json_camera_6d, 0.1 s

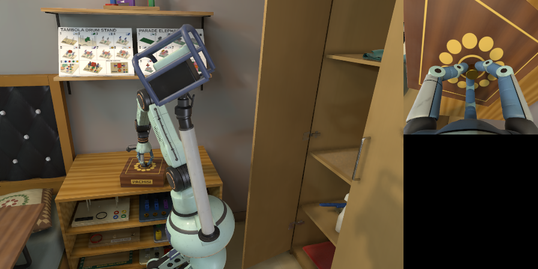R -341 178 1654, -1 92 38, 6 -38 92, 17, tips 0 -14 145, 16 9 145, -15 8 145. Base. Camera 858, 1 -93 -36
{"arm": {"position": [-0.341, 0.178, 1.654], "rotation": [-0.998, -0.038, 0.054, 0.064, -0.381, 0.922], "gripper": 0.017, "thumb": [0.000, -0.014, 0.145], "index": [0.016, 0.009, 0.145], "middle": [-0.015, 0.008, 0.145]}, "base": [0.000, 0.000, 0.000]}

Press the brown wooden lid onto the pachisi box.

{"arm": {"position": [-0.338, 0.185, 1.635], "rotation": [-0.999, -0.026, 0.030, 0.038, -0.379, 0.925], "gripper": 0.002, "thumb": [0.000, 0.008, 0.131], "index": [-0.013, -0.008, 0.125], "middle": [0.014, -0.009, 0.124]}, "base": [0.000, 0.000, 0.000]}
